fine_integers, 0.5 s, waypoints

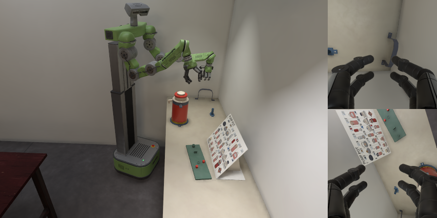R 640 -223 527, 41 -2 -91, -91 7 -41, 64, tips 19 -40 146, 18 40 146, -18 40 146, -18 -40 146. L 602 449 303, -10 20 -97, -42 88 23, 33, tips 18 25 146, 18 -24 147, -18 -25 147, -18 24 147. Base. Camera 960 -1622 1086, -32 81 -49, 93 38 2
64016,-22302,52674,-19204,20600,-4232,6394,1898,-3981,14646,1842,4013,14619,-1842,3981,14621,-1842,-4005,14622,60205,44857,30270,6812,-29897,-3453,3288,1811,2452,14646,1842,-2436,14664,-1842,-2459,14667,-1842,2441,14668,0,0,0

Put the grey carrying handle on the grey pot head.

64028,-22260,51975,-19199,20602,-4231,6419,1897,-3996,14646,1842,3995,14622,-1842,4003,14620,-1842,-4122,14622,60227,55369,28505,4162,-30459,-4280,3299,1810,2495,14682,1842,-2411,14679,-1842,-2453,14707,-1842,2474,14676,-2,10,2
